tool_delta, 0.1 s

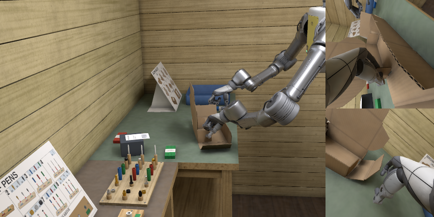R 287 636 2170, -20 98 -1, -98 -20 -3, 27, tips 15 20 122, 17 81 123, 7 47 80, -11 43 71. L 183 681 1843, -64 76 -7, 16 5 -99, 0, tips 18 -43 122, 20 -56 123, 7 -49 68, -11 -46 60. Base. Camera 720, -1 27 96, 100 5 0

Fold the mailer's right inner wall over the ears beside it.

R501501505499500501499t500499500i500500500m500500500r500499501 L501501502500500500500t503478489i504519487m500500501r500500500 B500500500
